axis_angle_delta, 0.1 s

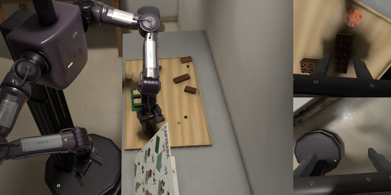R 306 -298 68, 0 0 -100, 0 -100 0, 110. L 451 46 40, 0 0 -100, -71 -71 0, 48. Base. Camera 824 -846 1286, -27 63 -73, 93 37 -3

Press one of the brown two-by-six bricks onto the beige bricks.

right position: 0.0 0.0 0.0
left position: -0.1 0.1 -1.2; rotation: -0.33 -0.90 0.29 0.1
base: 0.0 0.0 0.0
